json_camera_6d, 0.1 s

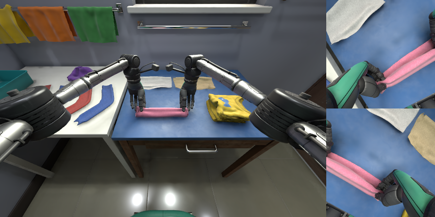R 100 2 579, -7 100 -1, -1 1 100, 4, tips 15 35 125, 21 54 126, 3 54 126, -13 46 121, -28 49 109. L -107 2 575, 7 100 -1, 1 -1 -100, 3, tips 17 -37 124, 24 -55 126, 5 -56 126, -12 -49 122, -28 -50 109. Base. Head 0 33. Camera 1205, 0 -69 -72
{"right": {"position": [0.100, 0.002, 0.579], "rotation": [-0.998, -0.067, -0.008, -0.009, 0.012, 1.000], "gripper": 0.004, "thumb": [0.015, 0.035, 0.125], "index": [0.021, 0.054, 0.126], "middle": [0.003, 0.054, 0.126], "ring": [-0.013, 0.046, 0.121], "little": [-0.028, 0.049, 0.109]}, "left": {"position": [-0.107, 0.002, 0.575], "rotation": [0.998, -0.069, 0.012, 0.011, -0.010, -1.000], "gripper": 0.003, "thumb": [0.017, -0.037, 0.124], "index": [0.024, -0.055, 0.126], "middle": [0.005, -0.056, 0.126], "ring": [-0.012, -0.049, 0.122], "little": [-0.028, -0.050, 0.109]}, "base": [0.000, 0.000, 0.000], "head": [-0.001, 0.577]}

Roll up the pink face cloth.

{"right": {"position": [0.100, -0.003, 0.586], "rotation": [-0.998, -0.067, -0.010, -0.009, -0.013, 1.000], "gripper": 0.000, "thumb": [0.020, 0.076, 0.104], "index": [0.019, 0.030, 0.115], "middle": [0.005, 0.042, 0.119], "ring": [-0.013, 0.047, 0.121], "little": [-0.028, 0.050, 0.109]}, "left": {"position": [-0.107, -0.002, 0.583], "rotation": [0.998, -0.069, 0.010, 0.011, 0.015, -1.000], "gripper": 0.000, "thumb": [0.020, -0.075, 0.104], "index": [0.019, -0.035, 0.116], "middle": [0.005, -0.044, 0.120], "ring": [-0.013, -0.050, 0.121], "little": [-0.028, -0.050, 0.110]}, "base": [0.000, 0.000, 0.000], "head": [-0.002, 0.577]}
